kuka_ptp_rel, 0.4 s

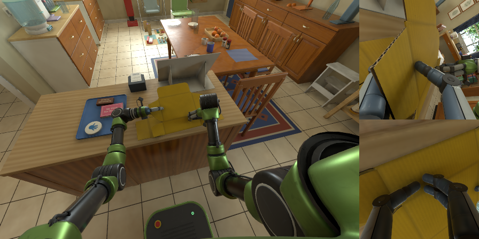R joints 5 13 113 -14 -107 -89, 584 -224 868, 38 42 -82, -1 89 45, 4, tips 0 -6 141, 12 14 147, -12 15 146. L joints -4 32 59 102 -95 50, 670 -52 912, 28 -91 -32, -58 -42 70, 0, tips 0 0 142, 12 -17 146, -12 -12 144. Torso joints 527. Base. Head -14 52. Camera 102 -19 1526, 59 -15 -79, -25 -97 0

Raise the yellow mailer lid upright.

R: PTP_REL {A1 -0.06, A2 0.14, A3 -0.36, A4 0.00, A5 0.13, A6 0.09}
R: GRIP(18.4)
R: SET_thumb({thumb_x 0.0, thumb_y -6.1, thumb_z 2.0})
L: PTP_REL {A1 -0.09, A2 -1.31, A3 2.60, A4 -0.63, A5 -0.47, A6 -3.50}
L: SET_thumb({thumb_x 0.0, thumb_y 0.9, thumb_z 1.2})
L: SET_middle({middle_x 0.0, middle_y 0.9, middle_z -1.2})
